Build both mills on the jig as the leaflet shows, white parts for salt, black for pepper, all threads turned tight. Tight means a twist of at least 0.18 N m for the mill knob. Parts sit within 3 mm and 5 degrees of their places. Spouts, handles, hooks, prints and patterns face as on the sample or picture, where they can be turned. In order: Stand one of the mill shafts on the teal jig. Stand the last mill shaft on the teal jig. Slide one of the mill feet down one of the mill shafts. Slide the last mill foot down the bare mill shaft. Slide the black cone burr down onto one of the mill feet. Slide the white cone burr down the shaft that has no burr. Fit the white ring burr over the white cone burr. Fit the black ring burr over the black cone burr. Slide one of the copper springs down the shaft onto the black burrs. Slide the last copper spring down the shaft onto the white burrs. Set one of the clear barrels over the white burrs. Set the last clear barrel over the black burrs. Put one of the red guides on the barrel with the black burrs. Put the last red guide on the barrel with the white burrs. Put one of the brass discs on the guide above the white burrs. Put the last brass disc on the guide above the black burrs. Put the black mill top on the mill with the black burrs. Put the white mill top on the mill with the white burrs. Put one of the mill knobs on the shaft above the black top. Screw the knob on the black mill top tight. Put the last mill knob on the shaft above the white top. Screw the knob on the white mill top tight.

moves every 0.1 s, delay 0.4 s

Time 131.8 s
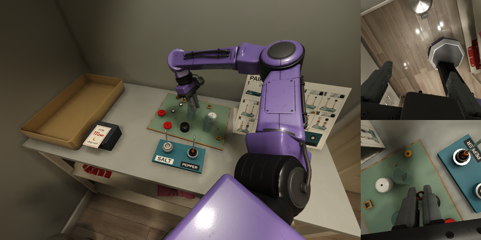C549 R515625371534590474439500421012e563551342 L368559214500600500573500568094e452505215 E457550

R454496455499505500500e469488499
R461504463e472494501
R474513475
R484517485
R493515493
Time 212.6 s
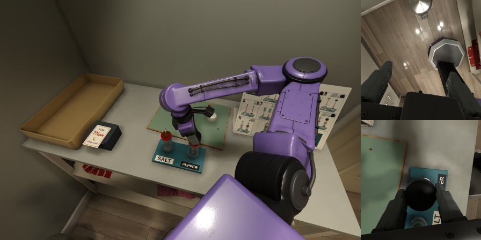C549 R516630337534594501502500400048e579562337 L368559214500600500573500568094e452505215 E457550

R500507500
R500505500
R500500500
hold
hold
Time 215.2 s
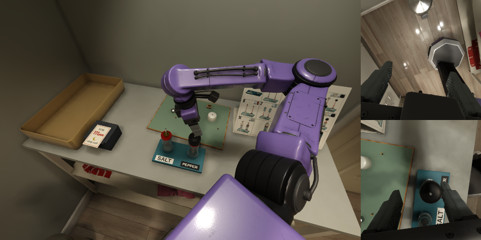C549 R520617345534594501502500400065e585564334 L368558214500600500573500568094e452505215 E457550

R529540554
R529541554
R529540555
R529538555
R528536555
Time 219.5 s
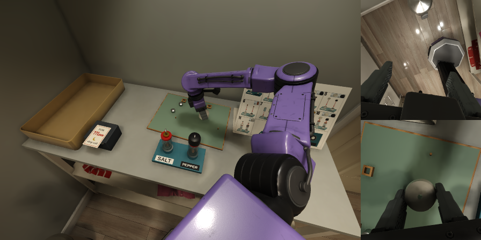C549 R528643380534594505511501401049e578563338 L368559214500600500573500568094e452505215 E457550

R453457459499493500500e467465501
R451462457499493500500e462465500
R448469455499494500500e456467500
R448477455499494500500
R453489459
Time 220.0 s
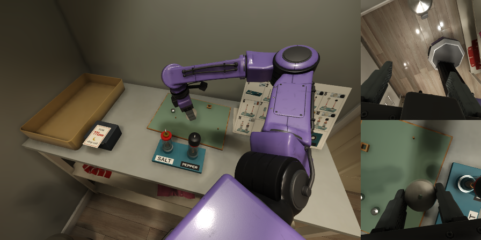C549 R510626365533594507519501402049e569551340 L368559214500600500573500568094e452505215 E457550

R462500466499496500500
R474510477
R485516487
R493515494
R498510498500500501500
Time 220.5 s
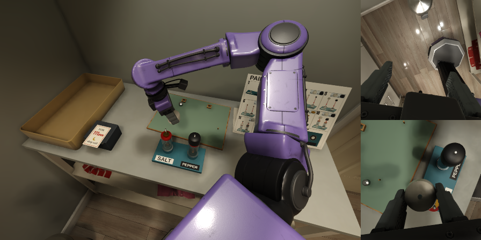C549 R494616351533594510527501404049e556541339 L368559214500600500573500568094e452505215 E457550

R499504499
hold
hold
hold
hold
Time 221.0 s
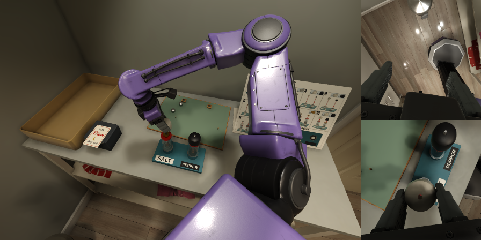C549 R487620345533594510528500404049e548540340 L368558214500600500573500568094e452505215 E457550

R500500501
R500501501
R500503501
R500504500
R500506500
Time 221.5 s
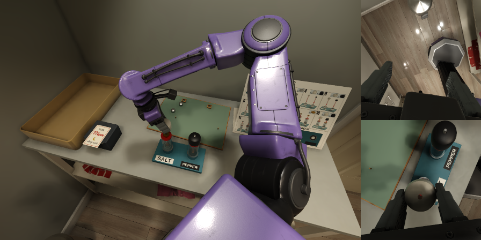C549 R487620345533594510528500404049e548540340 L368559214500600500573500568094e452505215 E457550

R501507500
R501508500
R501508500
R500508500e498506503
R500508500e498506503
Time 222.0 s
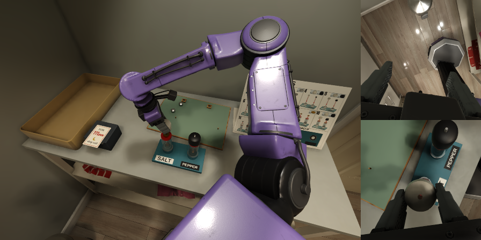C549 R487621345533594510528500404049e548541340 L368559214500600500573500568094e452505215 E457550

R500508499e498506503
R500507500e498505502
R500507500
R500507500
R500508500
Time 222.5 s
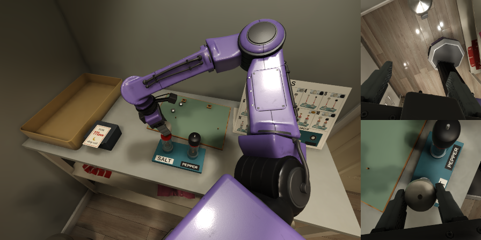C549 R487625345533594510528500404049e547543341 L368559214500600500573500568094e452505215 E457550

R500508500
R500508500
R500508500
R500508499
R500508499
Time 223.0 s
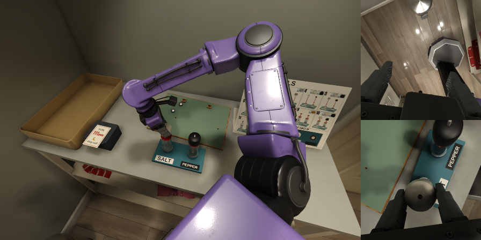C549 R487628345533594510528500404049e546544342 L368558214500600500573500568094e452505215 E457550

R500508499
R500508500
R500508500
R500507500
R500505500
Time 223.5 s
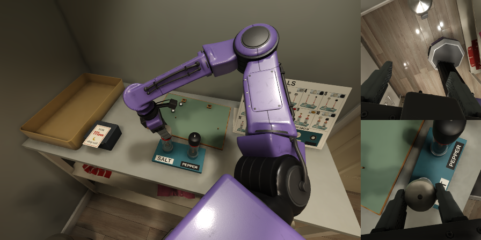C549 R487631345533594510528500404049e546545342 L368558214500600500573500568094e452505215 E457550

R500500500
hold
hold
hold
hold
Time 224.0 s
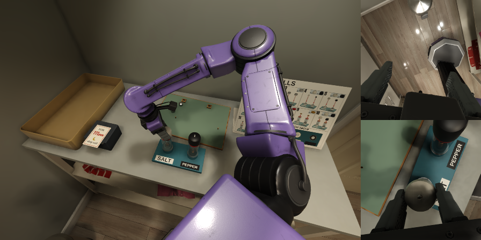C549 R487633346533594510528501404049e545546343 L368558214500600500573500568094e452505216 E457550

hold
R500500500500500500516
hold
hold
hold
R501498500
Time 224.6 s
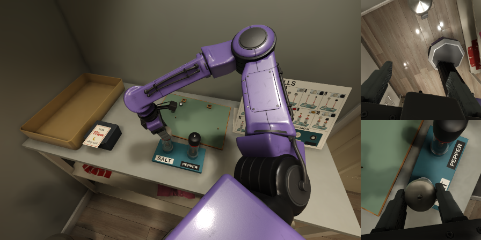C549 R487633345533594510528500404051e545546343 L368558214500600500573500568094e452505215 E457550

R500490500
R500480500
R499468500
R500460501500499500500
R500462507499498501500e513489494
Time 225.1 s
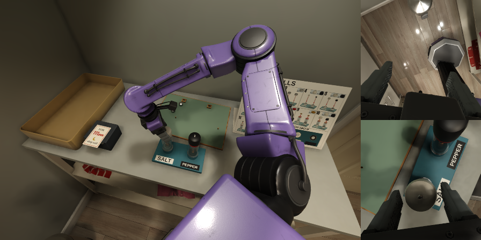C549 R487632345533594510528500404065e545546343 L368558214500600500573500568094e452505215 E457550

R501470516499496502500
R502484531498494504500
R503496544498492505476
R504508556498490506500
R505519561497488507500
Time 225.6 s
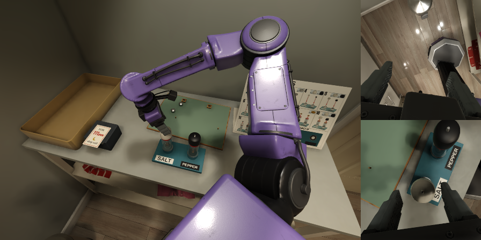C549 R487621346532594510529500404065e548541340 L368559214500600500573500568094e452505215 E457550

R505528563497486508500
R505536562496485509500
R505541560496485509500e507536510
R504545559496485509500
R504546559496485509500
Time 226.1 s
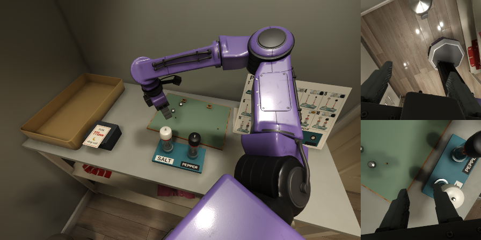C549 R488621364524597510540499409041e554546342 L368559214500600500573500568094e452505215 E457550

R504545559495485509500
R505543559495485508500
R505541558495486508500
R504540553496487507500
R503539544497490506500
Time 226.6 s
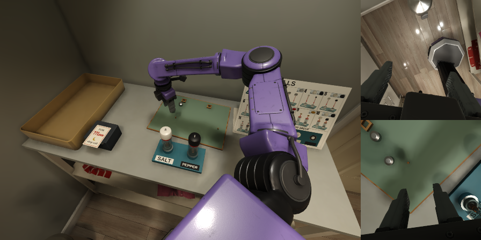C549 R489638388510599506559499419041e555561346 L368559214500600500573500568094e452505215 E457550

R502535531498493504500
R500530519499495503500
R500520509
hold
hold
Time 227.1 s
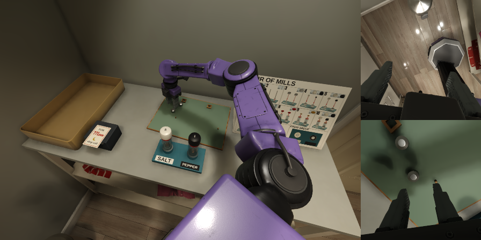C549 R491652406502600500570499429041e546569348 L368559214500600500573500568094e452505215 E457550

hold
hold
R499507500
R499514500
R499521500
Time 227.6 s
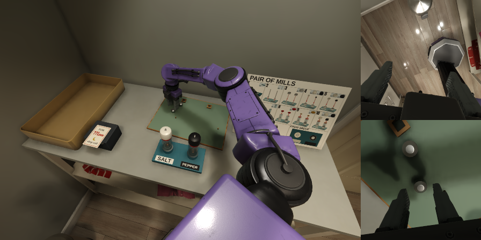C549 R491658410500600500573500431041e541575349 L368559214500600500573500568094e452505215 E457550

R499523500501500500500e495514499
R500521500
R500517500
R500511500
hold
hold
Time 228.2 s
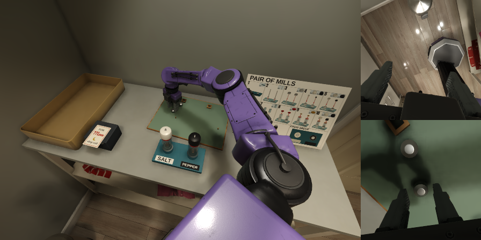C549 R491664410500600500573500431041e539579348 L368559214500600500573500568094e452505215 E457550

R500501500500500500478
hold
hold
hold
hold
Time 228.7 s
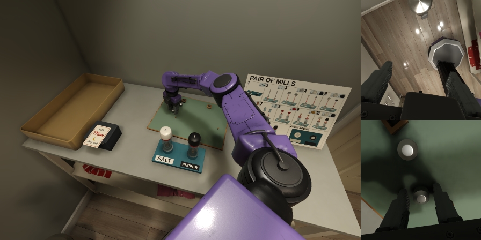C549 R491668410500600501573500431041e539580348 L368559214500600500573500568094e452505215 E457550

hold
R500490499500500500490
R500479498
R502469494
R505465486500499500500
R510464472500497500500
R514465459499496500500e551475495
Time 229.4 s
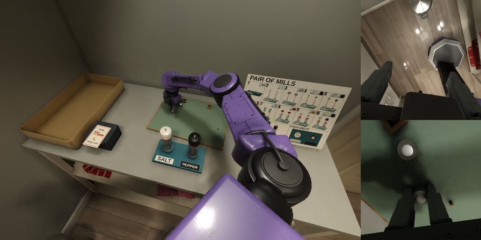C549 R491667410500600501573500431025e539580348 L368559214500600500573500568094e452505215 E457550

R518466447499495500500e561481490
R520467440499494500500
R521464438499493500500
R521461438499493500500
R520456440499493500500
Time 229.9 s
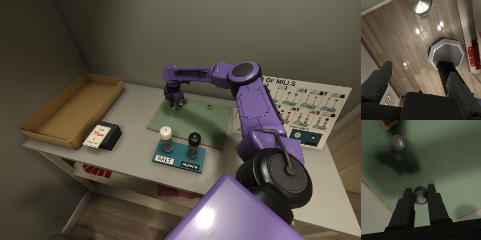C549 R494654402500600501574501433024e550571348 L368559214500600500573500568094e452505215 E457550

R519452443499493499500
R519451444499493499500
R519452444499493499500
R520457442499493499500
R521463439499493499500
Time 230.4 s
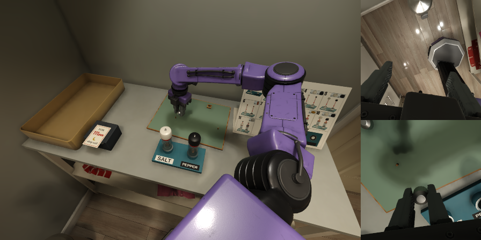C549 R502638377499600501580501440024e577567340 L368558214500600500573500568094e452505215 E457550

R522470437499494499500
R522477437500494499500
R519488443500495499500
R516499453
R511510468499498499500
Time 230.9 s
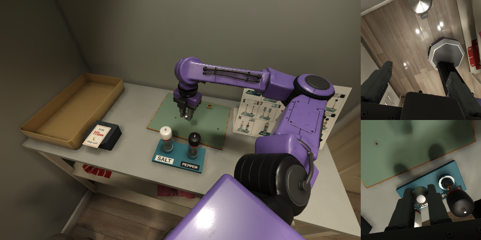C549 R509623357500600501585501447024e588571333 L368558214500600500573500568094e452505215 E457550

R507516482
R503514492499499500500
hold
hold
hold
